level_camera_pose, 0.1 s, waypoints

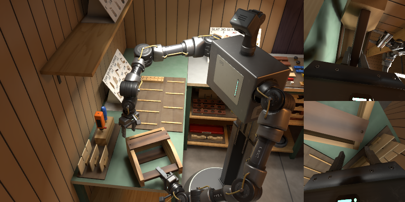R -160 1071 1004, -10 99 -7, -65 -12 -75, 62. L -2 1187 829, -60 0 80, 0 -100 0, 19. Base. Camera 1264, -2 65 76, 100 3 0
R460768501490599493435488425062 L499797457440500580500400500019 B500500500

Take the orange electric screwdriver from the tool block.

R453767510481598496402481497062 L500796457441500581500400500000
